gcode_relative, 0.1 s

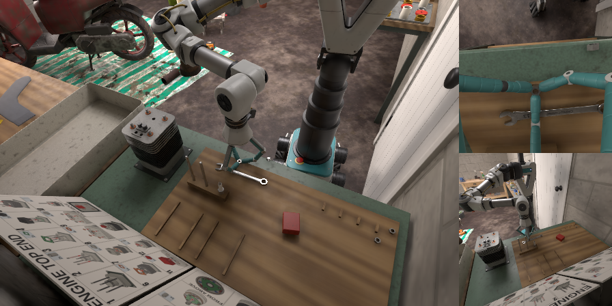R 452 -242 -12, 0 0 -100, 70 71 1, 12, tips 0 -12 166, 11 6 167, -11 6 167. Base. Camera 905 -74 662, -57 -25 -78, -32 94 -7

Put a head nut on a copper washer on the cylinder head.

G91 G1 X0.0 Y0.0 Z0.0 A0.0 B0.0 C0.0 S6.3
M100 (thumb) 0.0 1.4 -0.9
M100 (index) -1.5 -0.3 -0.9
M100 (middle) 1.6 -1.3 -0.9
